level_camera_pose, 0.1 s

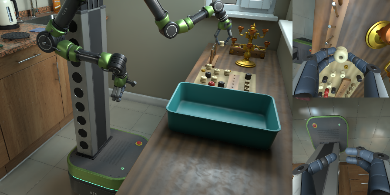R -126 634 1191, -12 99 3, -29 -1 -96, 19, tips 0 -19 130, 12 18 131, -12 17 130. L 524 459 1716, 0 100 -1, 99 0 -15, 26, tips 0 22 145, 12 -21 146, -12 -21 147. Base. Camera 1376, 1 46 89, 100 -3 0
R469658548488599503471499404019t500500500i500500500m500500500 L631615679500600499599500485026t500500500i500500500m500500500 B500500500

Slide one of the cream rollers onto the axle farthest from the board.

Ri500500499 L630612695500600501599500489011t500488496i500509497m500512496
